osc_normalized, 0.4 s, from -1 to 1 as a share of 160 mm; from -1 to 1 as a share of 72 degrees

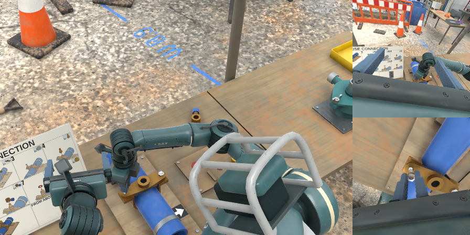R 458 126 171, 0 1 -100, 66 -75 -1, 16. L 330 291 535, 90 -33 -29, -35 -94 -1, 110. Base. Camera -317 457 1327, 58 -39 -71, -54 -84 2

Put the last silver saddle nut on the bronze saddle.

[0.017, 0.018, -0.035, -0.004, -0.006, 0.000, 1.00, 0.000, 0.000, 0.000, 0.000, 0.000, 0.000, -1.00, 0.000, 0.000, 0.000]
